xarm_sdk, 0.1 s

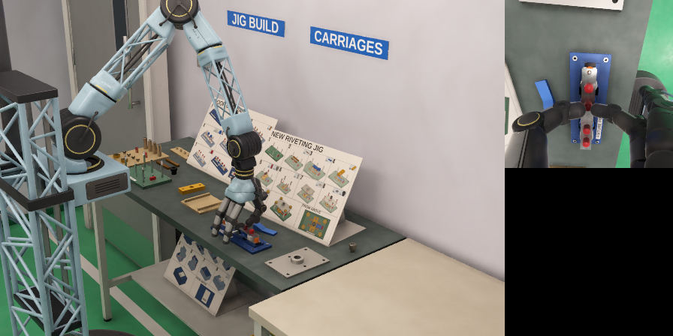R 455 -334 53, 1 0 -100, -100 3 -1, 6, tips 0 -17 158, 30 95 176, 0 13 160, -30 95 176. Base. Camera -752 -1840 1011, 59 72 -36, 77 -64 0
arm.set_servo_cartesian([455.5, -333.5, 53.1, -179.6, 0.2, -91.8])
arm.set_gripper_position(36)
arm.move_thumb(0.0, -17.1, 157.9)
arm.move_index(30.3, 95.3, 176.2)
arm.move_middle(0.0, 12.6, 159.9)
arm.move_ring(-30.3, 95.4, 175.8)
base.move(0.0, 0.0, 0.0)

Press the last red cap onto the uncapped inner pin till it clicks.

arm.set_servo_cartesian([455.6, -333.6, 53.6, -179.7, 0.2, -91.8])
arm.set_gripper_position(58)
arm.move_thumb(0.0, -19.2, 158.0)
arm.move_index(30.3, 95.2, 176.3)
arm.move_middle(0.0, 14.7, 160.1)
arm.move_ring(-30.3, 95.1, 175.9)
base.move(0.1, 0.0, 0.0)
